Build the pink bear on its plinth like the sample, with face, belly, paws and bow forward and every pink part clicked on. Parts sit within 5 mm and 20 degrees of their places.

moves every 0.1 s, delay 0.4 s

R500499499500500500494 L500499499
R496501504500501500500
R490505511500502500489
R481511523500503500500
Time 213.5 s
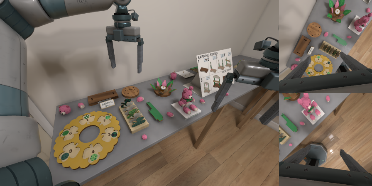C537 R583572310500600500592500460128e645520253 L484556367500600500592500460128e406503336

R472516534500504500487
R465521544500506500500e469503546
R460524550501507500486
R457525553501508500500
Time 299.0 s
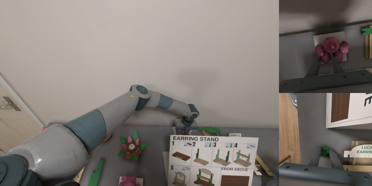C537 R664688280500600500516500599034e662570212 L574684356500600500600500496041e497581345

R496429515500485500500e501478497 L485435500e483456512
R494440531500470500500e501479519 L466448500e468462517
R493453547500457500500 L448466501
R492467557499448499500 L432485501
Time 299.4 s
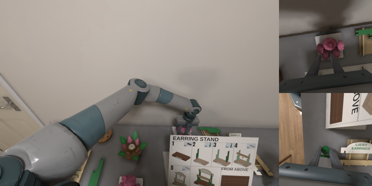C537 R664676280500600500516500599034e662565206 L574672356500600500600500496041e494572348

R491474561500444499500 L426495501
R491477562500443499500 L424499500
R491479561501443500500 L424500498
R491479560501443500500 L424500498
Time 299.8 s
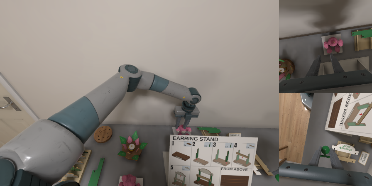C537 R663656290500600501487499599034e662558210 L565654357500600500600500496041e484558354

R491479560501442500500e482495561 L424501499e431495504
R491479561501442500500 L425501499e434494500
R491479561500442499500 L429501500e438494497
R488481558501442499500 L438500500
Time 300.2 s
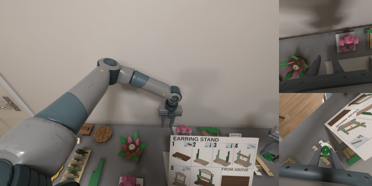C537 R661647310500600500429500570034e661556228 L541653356500600500600500496041e461554359

R484483555501442499500 L448500499
R478487548501442499500 L461500499
R473490543501442499500 L473500498
R466494536500443500500 L484500499
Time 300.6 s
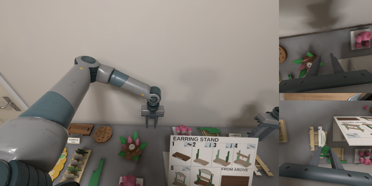C537 R659641331499600500401499510034e654554248 L516654356500600500600500496041e437552360

R460497530500443500500
R453501524500443500500
R447504518501442500500
R443507514500442500500
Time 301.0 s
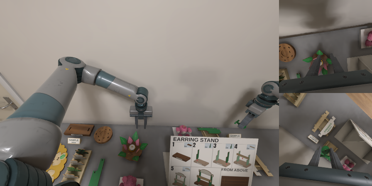C537 R652637348500600500416500445034e646555264 L501655356500600500600500496041e423553358

R440508511500442500500
R439509510500443500500
R438509510500443500500 L500499499
R438509510500443501500
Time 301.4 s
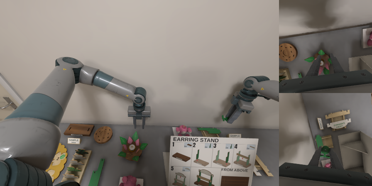C537 R638637358500600500469500405034e639556273 L499655356500600500600500496041e422553357

R438509510500443501500e474506526
R438510510500443500500 Le501500500
R439509509500444500500
R444509509500448500500
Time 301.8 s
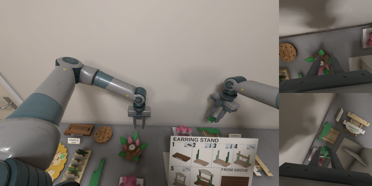C537 R617641362501600500536500407034e634558279 L500655356500600500600500496041e422553357

R451512507500454500500
R464522505500466500500
R477530503501477500500
R489530501
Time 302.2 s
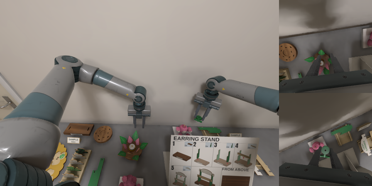C537 R596642366500600500586500449034e626558287 L500653356500600500600500496041e422550357

R495524499501495500500
R499515498
hold
R501502498500500500500
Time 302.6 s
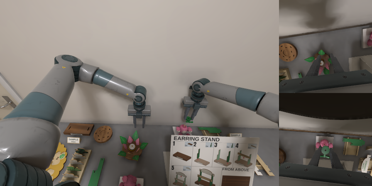C537 R583649369501600500600499491034e618563293 L500653356500600500600500496041e422550357

R500500499
hold
hold
hold
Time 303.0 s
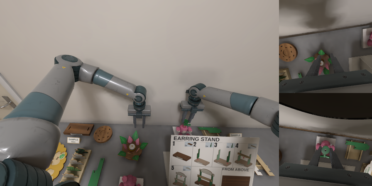C537 R581656369500600501600500496034e617567293 L500653356500600500600500496041e422550357

hold
hold
R502499498 L501499498
R502499497
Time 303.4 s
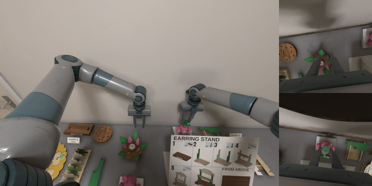C537 R581656369500600500600500496034e617567294 L500653356500600500600500496041e422550357

hold
R501499498 L501499498
hold
hold
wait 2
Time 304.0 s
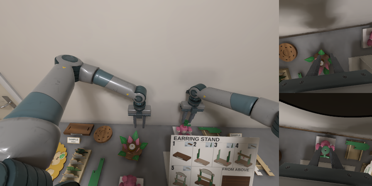C537 R582656369500600500600500496034e617567293 L500653356500600500600500496041e422550357

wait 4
R500506498
R500513497
R500516497
R501513498
R500510498500500501500
R500509498
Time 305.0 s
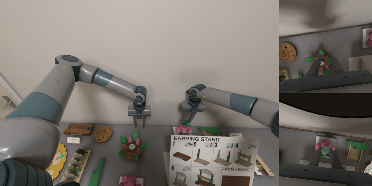C537 R582657369500600500600500496034e617567293 L500653356500600500600500496041e423550357

R500509498
R500508499
hold
hold
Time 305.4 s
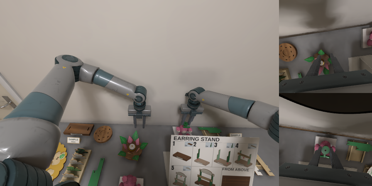C537 R582662368500600500600500496034e616570293 L500653356500600500600500496041e422550357

R500500499
hold
hold
hold
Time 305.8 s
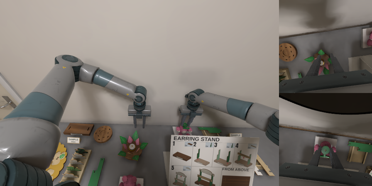C537 R582665368500600500600500496034e616572293 L500653356500600500600500496041e422550357

R500503498
R500506498
R500509498
R500508499
R500506499
hold
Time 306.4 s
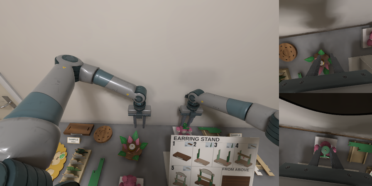C537 R582665368500600500600500496034e616572293 L500653356500600500600500496041e422550357

hold
hold
hold
R500499498500500500513
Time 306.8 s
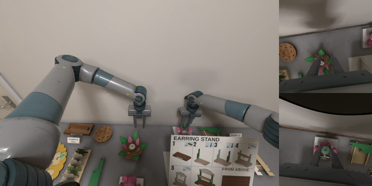C537 R582668368500600500600500496034e615574293 L500653356500600500600500496041e422550357

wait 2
R501499499
R501493499
R500482499
R495467496
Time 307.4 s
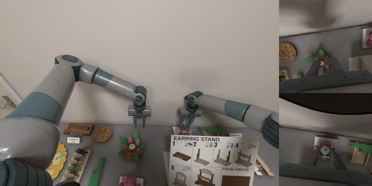C537 R582668368500600500600500496047e615575293 L500653356500600500600500496041e422550357

R486454491
R471455482
R454468473e499478502
R445484468
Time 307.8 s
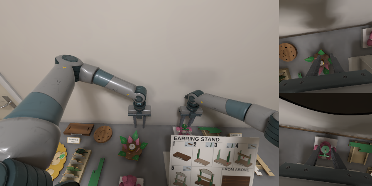C537 R582665368500600500600500496047e615573293 L500653356500600500600500496041e422550357

R446495469
R457500475
R470503482
R481503488
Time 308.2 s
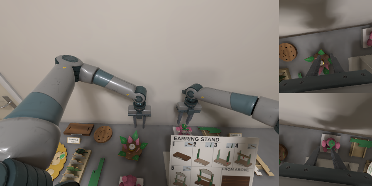C537 R571653362500600501600500496047e618565293 L500653356500600500600500496041e422551357

hold
hold
hold
hold
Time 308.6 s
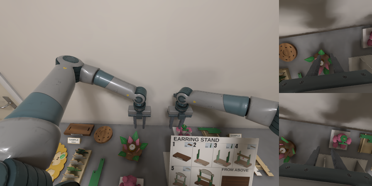C537 R557654355500600500600500496047e615564295 L500654356500600500600500496041e423551357

B499502500
B496507500
B492514499
B487521499
B482528499
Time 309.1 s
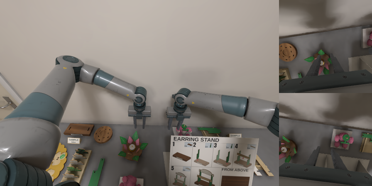C537 R555654354500600500600500496047e614565296 L500654356500600500600500496041e423551357

B479535499
B476540498
B473545498
B470550498
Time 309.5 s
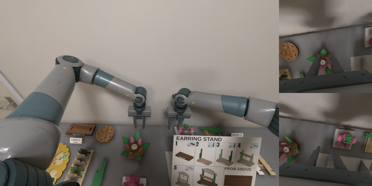C537 R555654354499600500600501496047e613565295 L499654356499600500600501496041e421551357

B467554497
B465556497
B465558498
B464559498
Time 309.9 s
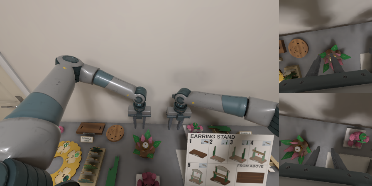C537 R555654354500600500600500496047e614565295 L500654356500600500600500496041e422551357

B464559497
B465559497
B466557498
B467554498
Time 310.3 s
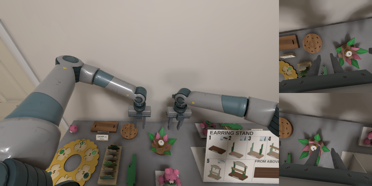C537 R555654354500600500600500496047e614565296 L500654356500600500600500496041e423551357

B469551498
B471547498
B474542498
B478536498
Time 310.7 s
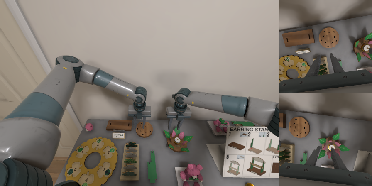C537 R556654354500600500600500496047e614565296 L500654356500600500600500496041e423551357

B482530498
B486524499
L502499499 B490517500
B494509500
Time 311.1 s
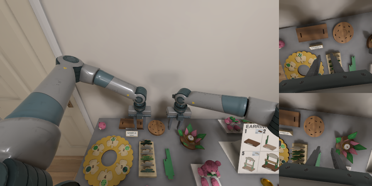C537 R556654354500600500600500496047e615565296 L501654356500600500600500496041e424551357

hold
hold
hold
hold
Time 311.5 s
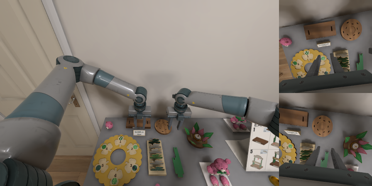C537 R556654354500600500600500496047e614565295 L501654356500600500600500496041e423551357

hold
hold
hold
hold
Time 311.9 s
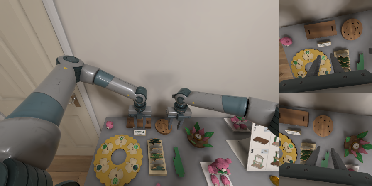C537 R556654354500600500600500496047e614565295 L500654356500600500600500496041e423551357

hold
R496500488500504500500 L491500503500502500503
R490500476500509500500 L478500508500504500510
R481501458500515500500 L461501515500506500500
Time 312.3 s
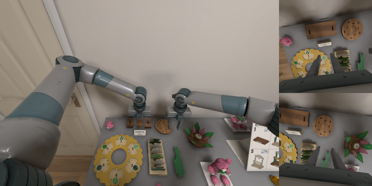C537 R556654354500600500600500496047e614565295 L500654356500600500600500496041e423551357

R474501445500520500497 L448502520500508500508
R469502434500524500500 L437503525500510500500e448500481
R467503428499526500500 L432503528501511500508
R467504425499528500500 L430503529501512500500
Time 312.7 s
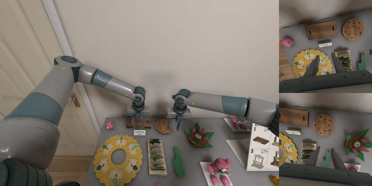C537 R554655351500600500600500492047e614565295 L497654357500600499600500494051e420551356

R466504424499528501500 L429504529501512500508
R466504424499528501500 L430503529500512501500
R467504426499528500497 L433504528500511501506e463504476
R469506432499526500500 L441508525501510501500e471504480
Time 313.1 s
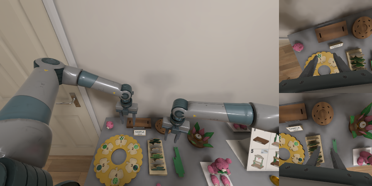C537 R545655331500600501594500467044e618566293 L478655366500600499599500484067e403551350

R473509440500523500500 L451514520501509501500e482506487
R479520452500518500500 L465525513
R485531464499513501500 L479532508500504501500
R492541478499508501500e490537495 L491531504
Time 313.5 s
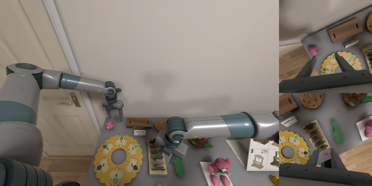C537 R533657306500600500579500438043e615572294 L455657376500600499595500470081e386553341

R496543489e494532493 L497524501
R499537495 L500514499501500500500e502512501
R500527498 L500506499e499511499
R500516498
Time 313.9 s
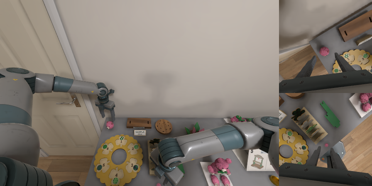C537 R525663289500600500562500422041e609583296 L441665382500600500593500462081e381557338

hold
R501502499
hold
hold
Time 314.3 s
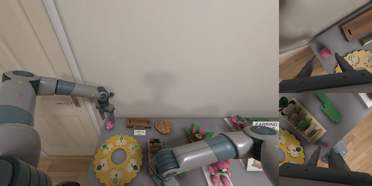C537 R524675286500600500560500420041e607592294 L440671383500600500592500462081e381560338

hold
hold
R503507502 L501510499
R505515504 L502522499
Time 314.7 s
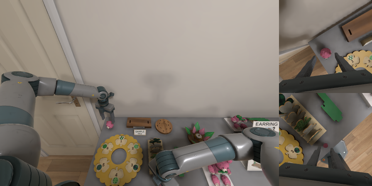C537 R524677287500600500560500420041e607593294 L440670383500600500592500462081e381560338

R506521504 L502531499
R504522502 L502532499
R502519500 L501528499
R501516499 L501521499
L500512499
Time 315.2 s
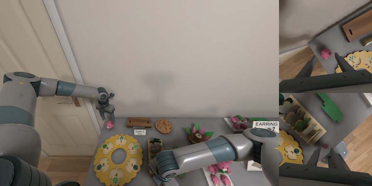C537 R525679287500600500560500420041e608594293 L440673383500600500592500462081e382561339

hold
R500501499
R500500499500500500460 L500499499500500500460
R500500499500500500460 L500499498500500500460
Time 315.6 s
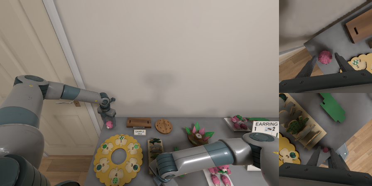C537 R526686288500600500560500420041e608598291 L440684383500600500592500462081e386566341

R500499499500500500460 L500499498500500500460
L500498498500500500490
L500498499500500500490
R501499499 L501498499500500500490
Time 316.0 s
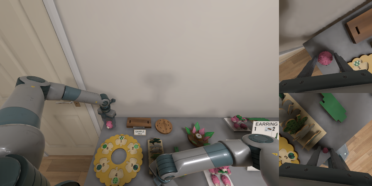C537 R526687288500600500560500420040e608599291 L440685383500600500592500462060e386567341

hold
L501499499
hold
hold
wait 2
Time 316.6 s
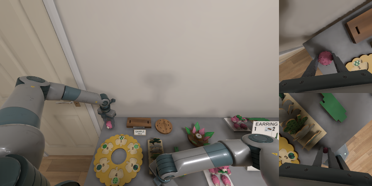C537 R526687288500600500560500420019e608599291 L440685383500600500592500462056e386567341

R500488499 L500487499
R500475499 L500474499
R500456499e502470510 L501455499e490480494
R502442498 L502442498e487474492
R509432499 L510433497
R521432500 L521433496
R541444502 L542448495
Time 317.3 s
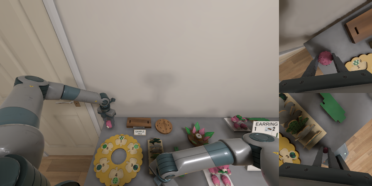C537 R526684288500600500560500420019e608597291 L440682383500600500592500462056e385566340

R560460504500500499500 L560467494
R573474505 L574485492e550493533
R578482505 L579493492e559496535
R579485505 L580497491e563498533
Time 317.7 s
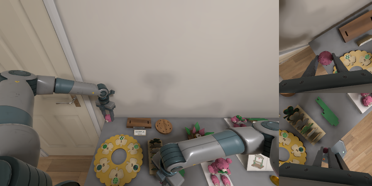C537 R528664288499600500560500420019e612583294 L443662383501600500592500462056e381558337

R578486505 L579499491e566501530
R578486506 L578499491e567501526
R578485506 L579498491
R579486506 L579498492
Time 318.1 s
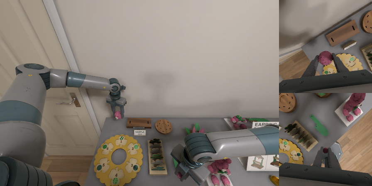C537 R550654290500600500560500420019e632570280 L465655381499600500592500462056e394555346

R579486506e530483434 L580498492e547505510
R579486506e523485439 L580499492e575505511
R578486506e518487445 L579500491
R576486506 L580498492
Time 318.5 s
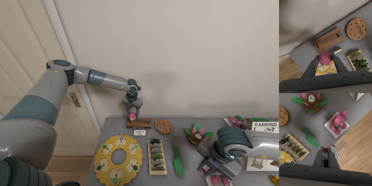C537 R576649293500600500560500420019e650562257 L491655379499600500592500462056e416554356

R574487505 L578499492501500500500
R566488505 L577499492
R556489504 L573499492
R541491503 L565499493
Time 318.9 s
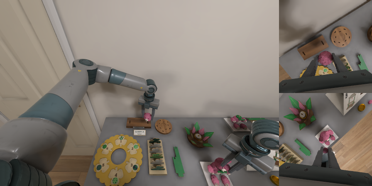C537 R603644295500600500560500420019e659556235 L518654376500600500592500462056e441556360

R528493502 L555498495
R515495501 L540499496
L527498496
L515498498
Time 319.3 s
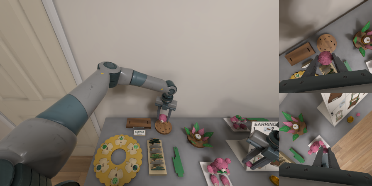C537 R626641297500600500560500420019e662555222 L545655374499600500592501462056e466559359

hold
hold
hold
hold
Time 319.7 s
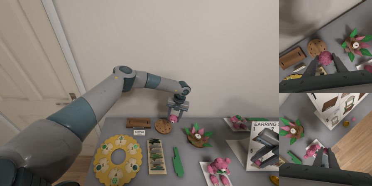C537 R633639298500600500560500420019e662555219 L560655372499600500592501462056e481562354

hold
hold
R497499500 L497499500
hold
R497499500 L497499500
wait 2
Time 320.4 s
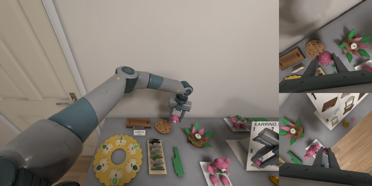C537 R634639298500600500560500420019e662555219 L563655372500600500592500462056e483562354

hold
B501498500
B506493498
B512486496
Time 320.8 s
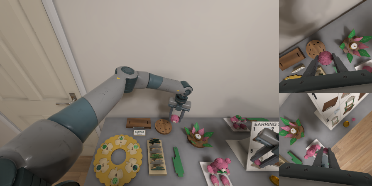C537 R633639298500600500560500420019e662555220 L562655372500600500592500462056e483562354

B518478494
R502502501500500501500 B524470493
B529463491
R501500499 B533458489
B536454488
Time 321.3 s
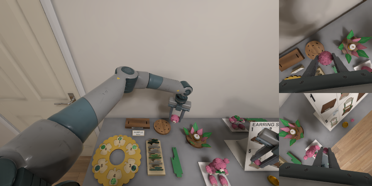C537 R634639298501600500560500420019e664555220 L563654373500600500592500462056e485562354

B539451487
B541449486
B542448486
B541447486
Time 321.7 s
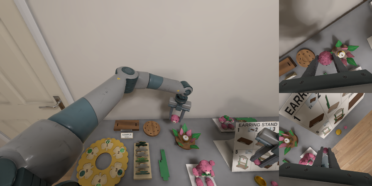C537 R634639298500600500560500420019e662555220 L563655372500600500592500462056e483562354

B540448487
B538451487
B536455488
B532460489
